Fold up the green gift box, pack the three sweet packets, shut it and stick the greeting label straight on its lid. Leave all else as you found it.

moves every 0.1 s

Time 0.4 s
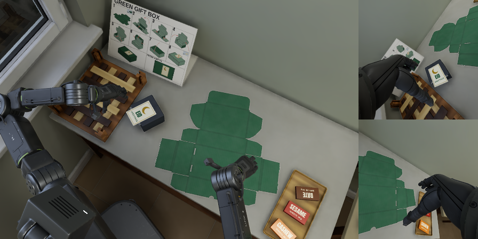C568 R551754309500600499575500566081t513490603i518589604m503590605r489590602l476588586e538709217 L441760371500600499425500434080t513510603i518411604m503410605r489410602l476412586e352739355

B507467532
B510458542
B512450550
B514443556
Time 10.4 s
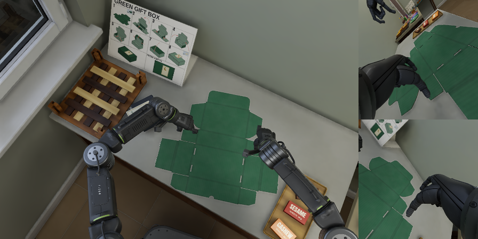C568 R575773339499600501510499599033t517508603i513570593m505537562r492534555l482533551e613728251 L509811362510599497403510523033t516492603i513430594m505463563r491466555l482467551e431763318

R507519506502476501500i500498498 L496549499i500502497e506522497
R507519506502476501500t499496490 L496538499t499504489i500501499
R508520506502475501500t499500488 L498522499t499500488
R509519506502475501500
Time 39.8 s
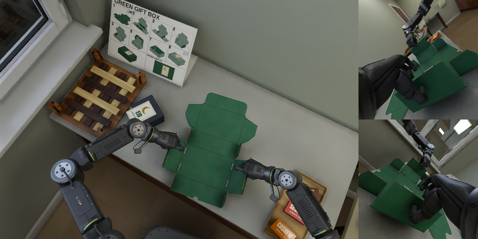C568 R563803317468594515415465539028t513511591i513567592m505537563r492534556l482533550e624763234 L498803340535593492409536521028t513489591i513432591m505463562r492466556l482467550e404766305

R473490509503500505500 L527490489499500495500
R473492508 L526491490499500495500
R474494508502500504500t499500500 L525494490499500495500
R476496507502500504500 L523496491
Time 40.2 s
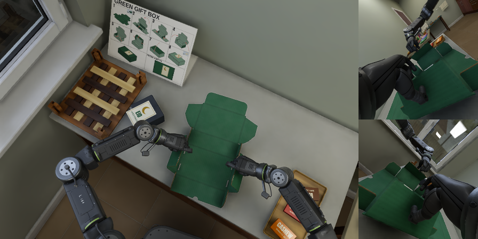C568 R556800320464592516417461538028t513511591i513567592m505537563r492534556l482533550e622764238 L506800337539592491411540520028t513489591i513432591m505463562r492466556l482467550e407768307

R477498507 L522498491499500496500
R480497506501500503500 L520497492t501501500
R491488502500500501500e498492508 L508488496500500499500
R504477498499500498500e502484501 L495477501501500502500
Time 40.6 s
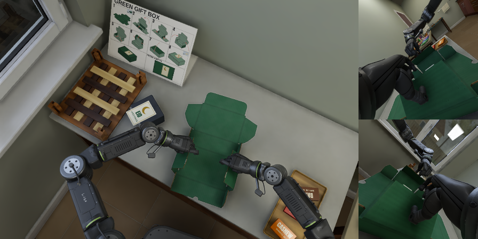C568 R549799322461591517418458538028t512511591i513567592m505537563r492534556l482533550e621765242 L512799335542590491412543520028t513489591i513432591m505463562r492466556l482467550e410769309

R513470494497500493500 L486470504502500508500
R515471493495501489500t501500499 L485470504503499512500
R511479495496501490500 L489479503503499510500t499500500
hold
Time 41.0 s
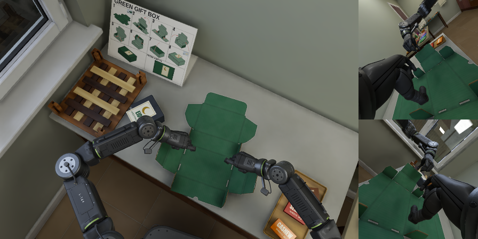C568 R554790320471595514414468540028t513512590i513567592m505537563r492534556l482533550e622757241 L508790336532595494408532521029t513489591i513432591m505463562r492466556l482467550e409762309

hold
Rt500499500 L499498499500500501500
R500499499
hold
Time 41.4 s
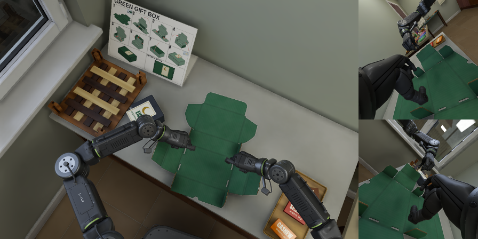C568 R555789320472595513414469540028t513511590i513567592m505537563r492534556l482533550e622756241 L507789336530595494407531521029t513489591i513432591m505463562r492466556l482467550e409761309

hold
Lt500500501i500499502
Lt501503506i500494508m500500510r500501504l501500501
Lt502510512i502487513m499492527r499499521l501502511
Lt501517511i503484510m498468539r498477542l499492531
Lt499517506i504488504m499450530r498450540l496465538
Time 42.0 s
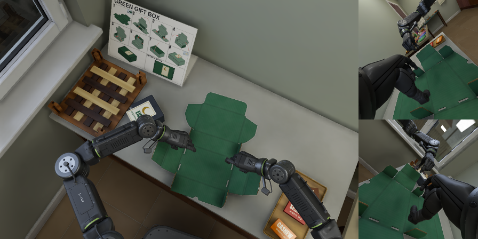C568 R555789320472595513414469540028t513511590i513567592m505537563r492534556l482533550e622756241 L507789336530595494407531521043t514496600i514421603m504460583r491468570l483469558e409761309

Lt500511501m500457514r499450523l493449524
Lt499504500i502497500m500477502r500466504l495457505
Lt499501500m500491500r500486498l499476495
Lm500497500r500494499l500491496
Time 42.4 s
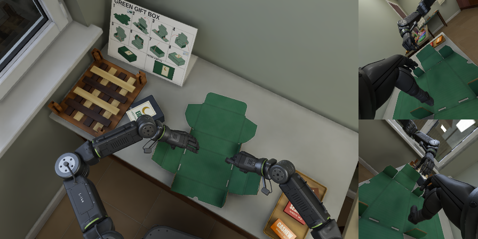C568 R555789320472595513414469540028t513511590i513567592m505537563r492534556l482533550e622756241 L507789336530595494407531521080t513510603i518411604m503412605r490413603l476416588e409761309

Ll500496498
Rt500500501i500501501
Rt501497506i500506507m499501509r500499504l500500501
Rt502490511i502514512m499508526r499501521l501497510
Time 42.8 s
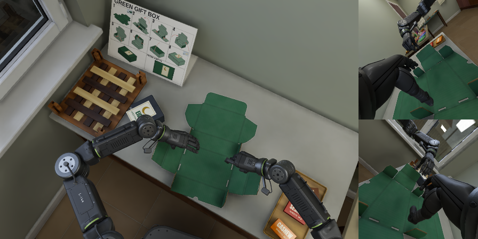C568 R555789320472595513414469540033t514509594i513572597m505536569r492533559l482532551e622756241 L507789336530595494407531521080t513510603i518411604m503410606r490410602l476412586e409761309

Rt499483512i503517511m498532539r498523542l499508532
Rt500483506i504512505m499550531r498552540l495535539
Rt499490501m499543514r499551523l493553524
Rt499495499i502502500m500522502r500529505l495543505
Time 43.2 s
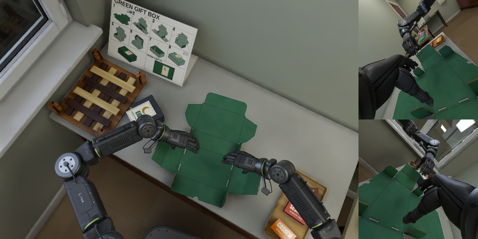C568 R555789320472595513414469540081t514491603i517585605m503585606r490581604l477572591e622756241 L507789336530595494407531521080t513510603i518411604m503410606r490410602l476412586e409761309

Rm500508499r500513498l499524495
Rr500507498l500509496
Rm500502500l500504498
hold
hold
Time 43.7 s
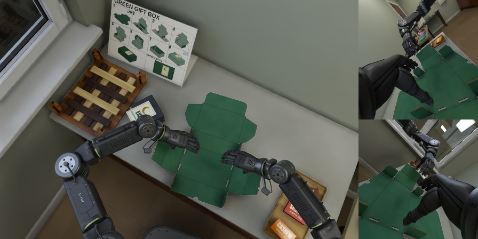C568 R555789320472595513414469540081t513489603i518589604m503590605r490590602l476587586e622756241 L507789336530595494407531521080t513510603i518411604m503410606r490410602l476412586e409761309

hold
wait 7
R490504507498499498500t500506501i500496501m500498500r500498500l500499501 L497503492503501501500t500499500i500504501m500502500r500501500l500501501e496495498
R480510516496499496500t500511501i500489501m500493500r500492500l500495503 L494506484507501503500t500496501i500507501m500505500r500505500l500503502e491493495
R467517528494499493500t500515501i500485501m500488500r500487500l500491504 L489510473512502506500t500495501i500507501
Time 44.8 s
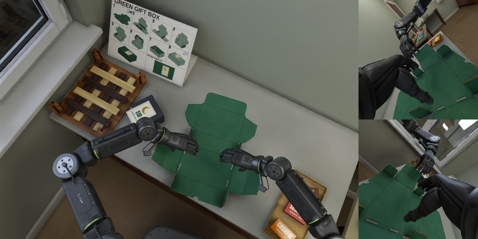C568 R551791323474596510413472540072t513498604i518581605m503585605r490585602l476584588e620756245 L506791334528596498407528522080t513508604i518417605m503414605r490414603l476414587e408760308

R457522536493499491500t500513500i500488500m500488500r500488500l501491504 L486513465515502507500t500492501i500505500m500504500r500504500l500503502
R451527540492499490500t500512500i500489500m500488500r500488500l501492503e457498563 L484515460517502508500i500504500m500504500r500504500l501504502
R448530541492499489500t500513500i500488500m500488500r500488500l500491502e449499563 L483516458518502509500t500495500i500504500m500504500r500504500
R447534538492499489500t500507500i500489500m500488500r500488500l500487501e442500561 L483519458518502509500t500497500i500504500m500504500r500504500l500503502
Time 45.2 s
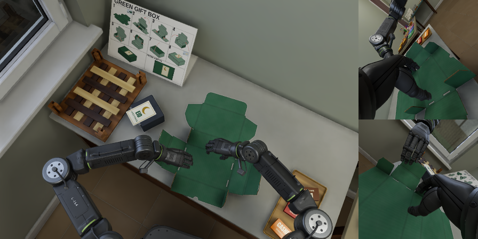C568 R536800336484599500410486541041t513513605i518565606m503569605r490568602l477572592e608755264 L501796322519597516405514528066t513500605i518423605m504419605r490419602l477419589e401757304

R448539533492499489500t500505500i500495500m500490500r500495500l500489500 L484523460518502509500t500496500i500504500m500505500r500504500l500504502
R453546527493499490500t500503500i500497500m500495500r500495500l500497500 L487533468515502507500t500496500i500504500m500505500r500504500
R461551521495499491500m500497500l500498500 L490541478511502505500t500496500i500504500m500505500r500504500l500503501
R475549513t500503499i500496499 L494541489507501503500t500496500i500504500m500505500r500504500l500504501
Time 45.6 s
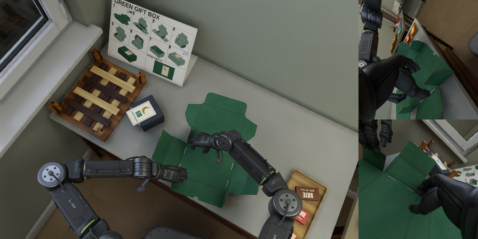C568 R522815344495600492408499540031t513517605i518561605m503561605r490562602l477564592e589759279 L496807313512594531405502531057t513495605i518428605m504425605r490424602l477423591e397758300

R487541506t500501500i500499500l500499500 L498535496t500496500i500504500m500505500r500504500l500504501
R496526501500500499500i500501500l500499500 L500522499t500496500i500505500m500505500r500504500l500507501
R499513499 Lt500497500i500505500m500505500r500504500l500506500
Lt500497500i500505500m500505500r500505500
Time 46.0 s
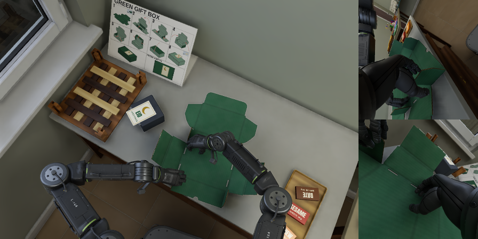C568 R520824345497600491408501540030t513518605i518561605m503561605r490562602l477563592e583765281 L496814313511594533405501532046t513491605i518433605m504431605r490429602l477431592e397762299

Lt500497500i500505500m500505500r500505500l500504500
Lt500496500i500505500m500505500r500505500l500505500
R501500499 Lt500496500i500505500m500505500r500505500l500505500
R501503499e498499501 Lt500496500i500506500m500505500r500505500l500505500
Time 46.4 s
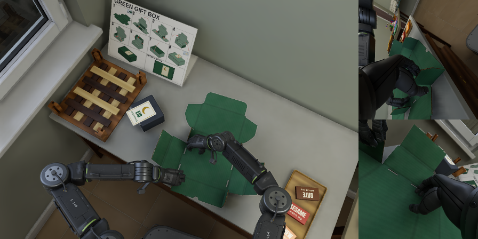C568 R520824345497600492408501540030t513518605i518561605m503561605r490562602l477563592e583765281 L496814313511594533405500532036t513487605i517440605m504437605r490435602l477437592e397762299

R501506499t500497500i500503500m500503500r500502500l500503500 Lt500496500i500506500m500505500r500505500l500505500
R500507499r500503500 Lt500495500i500506500m500506500r500506500l500505500
R500507499 Lt500495500i500506500m500505500r500506500l500505500
R501507499m500502500 Lt500495500i500506500m500506500r500506500l500505500
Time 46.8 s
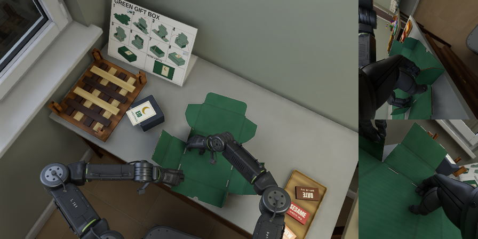C568 R519826345497600492408500540035t513515605i518564605m504562604r490564602l477566592e583765282 L496814313511594533405500532023t513482605i517447606m504444606r490442602l476443592e397762299

R501507498m500503501 Lt500495500i500506500m500506500r500506500l500505500
R501507498m500504501 Lt500494500i500506500m500506500r500506500l500505500
Rt500499500m500504502 Lt500494500i500506500m500506500r500506500l501505500
R501507499 Lt500494500i500507500m500506500r500506500l501506500
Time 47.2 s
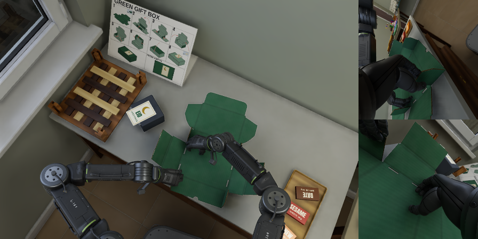C568 R519826345497600492408500540035t513515604i518564605m504562604r490565602l477566592e582765282 L496814313511594533405500532009t513475605i518454606m504451606r490450603l477449592e397762300

Rm500505502 Lt500494500m500506500r500506500l500505500
Lt500494499m500506499r500506500l500505500
Rt500498501m499506503 Lt500494500r500505499l500504500
Lt500493498i500505498m500501499r500508499l500507500
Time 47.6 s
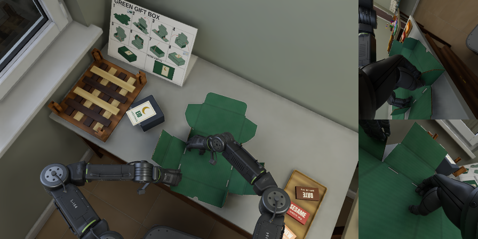C568 R519826345497600492408500540035t513515604i518564605m504562604r490565602l477566592e582765282 L496814313511594533405500532000t513471605i518458605m504458605r490457602l477455592e397762300

Rm499507503 Lt501487495i499509496m500501498
Lt502481492i499511495m500503498
Rm499508503
L501499500t502480492
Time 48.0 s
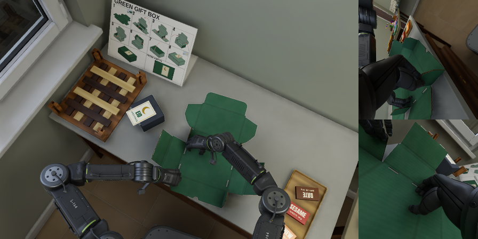C568 R519826345497600492408500540035t513515605i518564605m503562604r490565602l477566592e582765282 L496814313511594533405500532000t512471605i515461604m504459604r489460603l476460592e397762300

Rm499509503 L501499501
Rt500497500
Rm499510504
hold
Rm499511504
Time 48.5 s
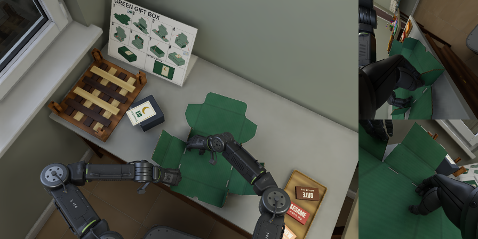C568 R519826345497600492408500540035t513515605i518564605m503562604r490565602l477566592e582765282 L496814313511594533405500532000t512471605i515461604m504459604r489460603l477460592e397762300

Rt499497500m499512504
L501499502498500501500
Rm499513504 L503498505496500502500
Rt500497500 L504496510493500503500m500502499r501503498
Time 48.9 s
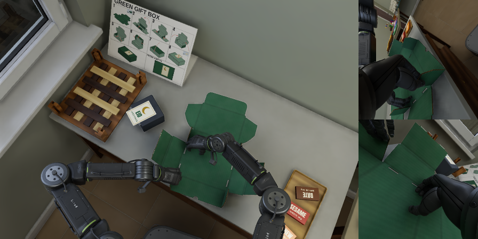C568 R520826345496600493408500540037t512514604i518564605m503562605r490565602l477566592e583766282 L496814314510595530405500532000t512471605i515461604m504459604r489460603l477460592e398762300

Rm499514504 L506496516489500504500
L508496520487500504500
Rt500501500m500513503 L509497523485500505500
Rt500502500m501513503 L509499525484500505500e524497518
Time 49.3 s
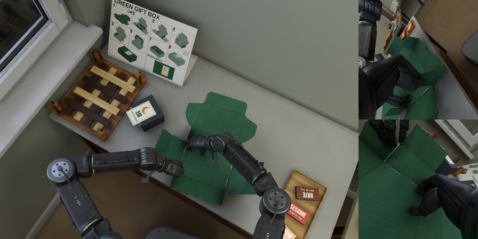C568 R520826346496600493409499540039t512512604i518564605m502565605r490565602l477566592e583766281 L498813319505599516405500532000t513471605i515461604m503459604r490460602l477460592e402761304

Rm501512503 L509502525484500505500
Rm502511503 L509506525484500505500
R499508497t500501500 L509510524484500505500
L508513523484500506500t501481493i502508497
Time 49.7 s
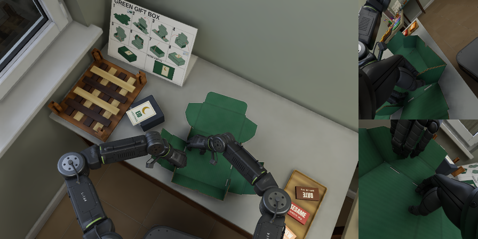C568 R520826346496600494409499541038t512514604i518564605m502565605r490565602l477566592e583766281 L501814326500600497405500532000t513471605i515461604m503459604r490461602l477460592e410761310

Rm503510503 L507516521484500506500
L506519518484500506500t500481493i500507498r500501499
Rm503510504 L505522516484500505500i498504498
Rm502509504 L504521512487500504500
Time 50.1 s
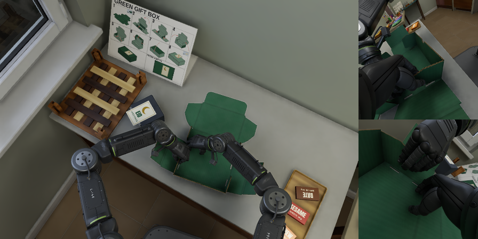C568 R520826346496600494409499540038t513514604i518564605m504566605r490565602l477566592e583765281 L503818332493598479405500532000t513469604i518459605m503458605r490462601l477460592e420765314

L502518508492500503500i499507497m501505497
Lt500491497i499504498m500503498
Rm501509503 L500509501t500501500i499500500m500501500
Rm501508503 L499506499t500501500i500499500m500499500r500499500l500499500
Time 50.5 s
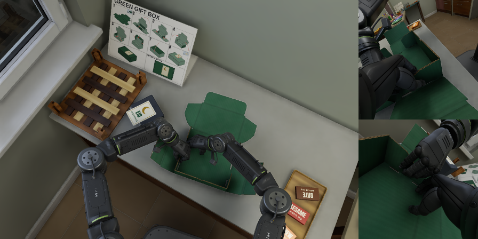C568 R520826346496600494409499540038t513514604i518564605m504566606r490565602l477566592e583765281 L503821333492596474405500532000t513471605i518460605m503458604r490462601l477460592e424767316

Lt500501500i500498501m500498500r500498500l499498500
Rm500507503 Lt500501500i500497501m500497500r500497500l500497500
Lt500502499i500496501m500496500r500497500l500496501
Lt500507500i500488501m500491501r500486501l501485500
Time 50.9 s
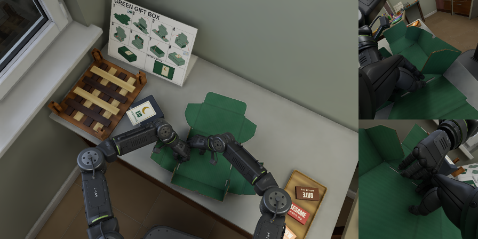C568 R520826346495600493409498540038t513514604i518564605m504565605r490565602l477566592e583766281 L503822333492596475405500532004t513473605i518458605m504455604r490459601l476457592e424767315

Rm500507503 Lt500512500i500481500m500486501r500484501l501479499
Lt499513500i500482500m500484500r500482501l503475497
Ri500501500 Lt499508500i500487499m500489500l503484497
Rm500506503 Lt500502500r500492500l504488497
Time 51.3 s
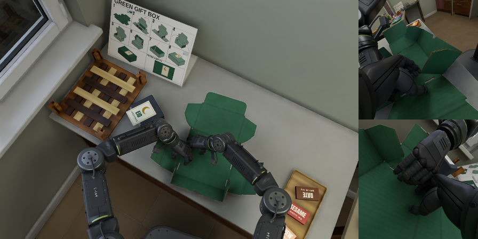C568 R520826346495600493408498540038t513514604i518564605m504565605r490565602l477566592e583766281 L503822333492596475405500532036t513486604i518438606m503437605r490439602l479431590e424767315

Lt500499500l502493498
Ll501494498
Ll500499500
Rm500506503 Ll500501501
Rm500505503 Ll500503501
Ll500503501
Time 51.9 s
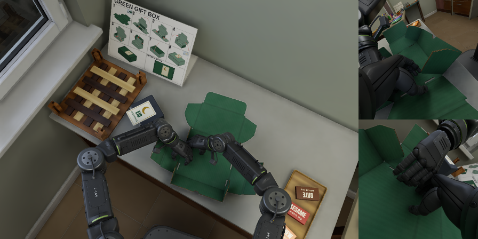C568 R520826346495600493408498540038t513514604i518565605m504565605r490565602l477566592e583766281 L503822333492596475405500532036t513485604i518436605m503437605r490435602l479426589e424767315

Ri499499500 Ll500503501
Ll500503501
Ll499501501
R500507498m500505503 L501498500l499502501
R499498498i501500500 L501488500500500499500l499503501
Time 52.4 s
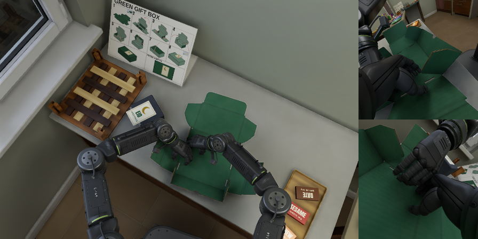C568 R519826346495600493408499540037t513514604i517564605m503565605r490565602l477566592e583766281 L503822333492596475405500532036t513485604i518436605m503437605r490436602l478430591e424767315

R499488499 L502475498501499497500l500503501
R502480499 L504459495503498494500l500503500e487483498
R506473499m500501500 L508448488504497492500l499502500e484479497
R510470497m500496497 L517451473505496490500
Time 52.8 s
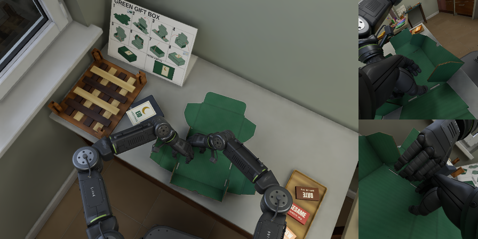C568 R520821346497600492408500540040t513514604i518564605m503569608r490565602l477566592e584763282 L504812332497597477405505530036t513485604i518436605m503437605r490436602l478435592e420763315

R514470497t500503500i500497500m500492497r500497500l500498500 L526462458505496489500l499500500
R529468497502496499500i500499500m500494498l500497500 L532477448504496489500
R545466497504492499500t501509499i500496500m500495499e525485486 L536488442504497490500
R559466497506489498500t500501500i500499500m500499500e529487482 L537495439503497490500
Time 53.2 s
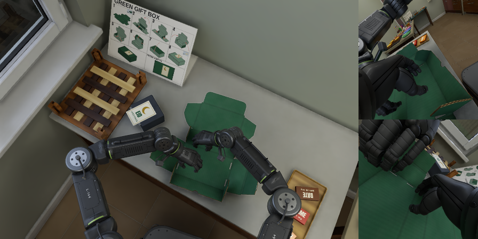C568 R528811346498600493407501537031t513518604i518562605m503562605r490562602l477563592e589758279 L514802318509598483404514526036t513485604i518436605m503437605r490436602l477435592e417760314

R565468496506488498500t500507499i500496500m500498500e528489481 L537500436504497490500
R569477495506488498500t499498500i500501500m500499500e526494481 L535505435504497490500
R570488494506488498500i500501500e524497481 L531511434504497490500
R566507495505489498500 L528518435503497490500
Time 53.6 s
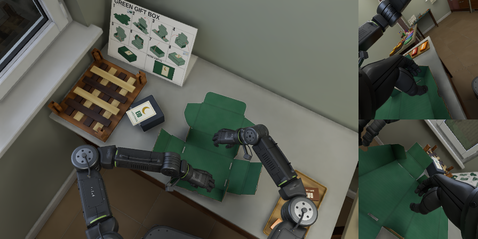C568 R547803345500600500403500526027t513521604i518560605m504560605r490562602l477563592e599755273 L525802301518598488405521524036t513485604i518436605m503437605r490436602l477435592e422760316

R556523496504491498500t500501500i500497500m500497500r500497500l500498500 L525525437503498491500
R538533498503494499500t500504500i500495500m500495500r500495500l500496500 L520536447502498492500
R521533499i500495500m500495500l500496500 L515546461502498493500
R508524499t500503500i500495500m500495500r500495500l500495500 L509547478
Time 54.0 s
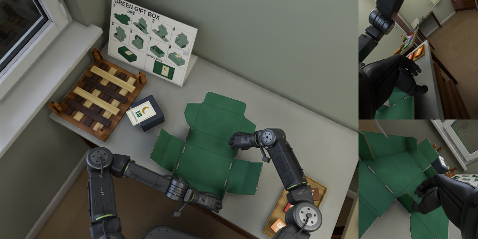C568 R565811345501600505401500516022t512522604i518556605m504556605r490557602l477559592e602760269 L534813281528596492407529522036t513485604i518436605m503437605r490436602l477435592e430774316

Rt500503500i500495500m500495500r500495500l500495500 L505540490
R499504499t500503500i500495500m500495500r500495500l500494500 L501526497
Rt500503500i500495500m500495500r500495500l500494500
Rt500503500i500495500m500495500r500495500l500494500
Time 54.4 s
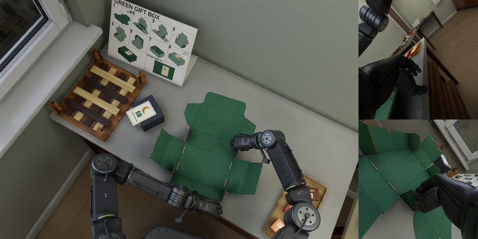C568 R565814345501600505401500516013t513525604i518550605m504550605r490551602l476552592e602762269 L535824279530595493407531522036t513485604i518436605m503437605r490436602l477435592e431782313

Rt500503500i500495500m500495500r500495500l501494500
Rt500504500i500494500m500495500r500495500l501494500
Rt500504500i500494500m500495500r500495500l500495500 L500500499
Rt500504501r500495500
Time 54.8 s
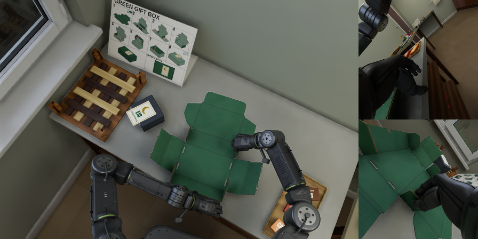C568 R565814345501600505401500516003t513529604i518544606m504544605r490545602l477545592e602762269 L535824279530595493407531522036t513485604i518436605m503437605r490436602l477435592e431783313

Rt500501500i500498499m500500499
Rt501506498i499495498m500499499r500494500l500496500
Rt501513495i499492497m500497499
Rt502517493i499490496m500496498
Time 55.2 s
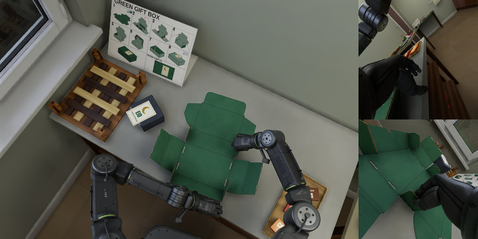C568 R565814345501600505401500516000t513531604i518543606m503542605r490539603l476541592e602762269 L535824279530595493407531522036t513485604i518436605m503437605r490436602l477435592e431783313

Ri499489495
Rt501516494i499488495m500496498r501497498
hold
L499499499
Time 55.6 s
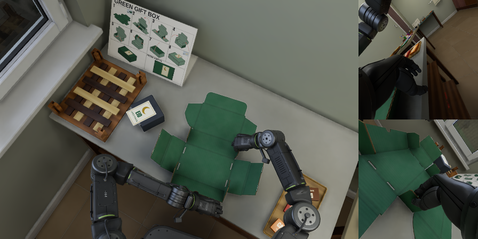C568 R565814345501600505401500516000t514531604i521542606m503541604r490538602l476540592e602762269 L535824279530595493407531522036t513485604i518436605m503437605r490436602l477435592e431783313

Rt500517493r500499499
hold
hold
R500499499500499500500 L506495505500498500500
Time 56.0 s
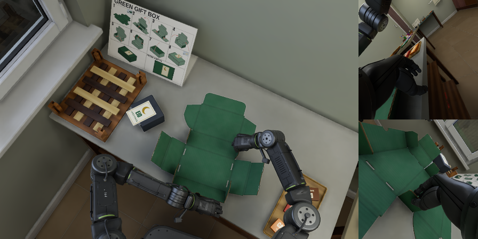C568 R565814345501600505401500516000t514531604i521542605m503540604r490539602l476540592e602762269 L535824279530595493407531522036t513485604i518436605m503437605r490436602l477435592e431783313

R500499499500498500500 L512491513500497500500
R499499498501498499500 L515486522
R498498496503498499500 L514484528
R497497493505499498500 L511486528
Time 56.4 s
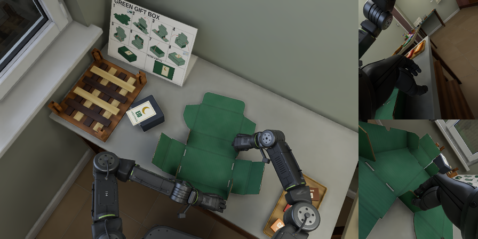C568 R565814344502600506401501514000t514530604i521542605m503540604r490539602l476540592e602761269 L539820285531595494407531519036t513485604i518436605m503437605r490436602l480434591e433779315

R497497490506500498500 L509491526l497500500e507477508
R496496486509500497500 L507495521l496500501e505481506
R495496482512500496500 L505498515l495500501e505487504
R493497479514500495500i495488495 L502500509l495501501e503494502
